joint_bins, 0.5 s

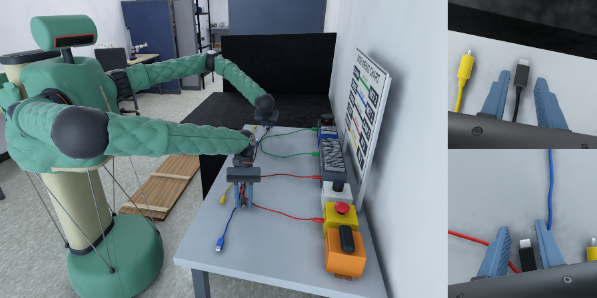R joints 104 33 -119 97 -106 98 141, 836 -256 20, 12 -61 -78, -98 -21 1, 30. L joints 100 46 -112 96 -112 103 136, 835 404 31, 2 63 -78, 100 -4 0, 30. Torso joints 529. Base. Camera 978 -941 586, -25 85 -46, 97 26 -4

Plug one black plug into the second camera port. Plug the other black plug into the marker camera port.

126 121 131 128 130 131 134 70 126 130 127 127 125 125 127 70 128 128 128 128
